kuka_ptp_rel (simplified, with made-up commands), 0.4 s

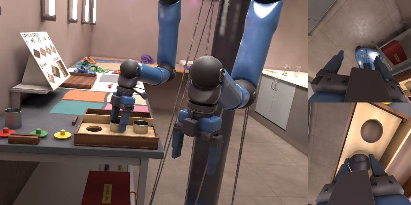R joints -14 -14 118 -4 -95 23, 373 -160 917, 17 -3 -99, -17 -98 0, 59. L joints 7 12 101 0 -114 -7, 497 269 984, 0 0 -100, 0 -100 0, 94. Torso joints 795. Base. Camera 1032 581 1286, -73 -63 -26, -67 74 10

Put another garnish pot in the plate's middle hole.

R: PTP_REL {A1 0.02, A2 0.04, A3 -0.10, A4 0.01, A5 0.05, A6 -0.02}
R: GRIP(78.2)
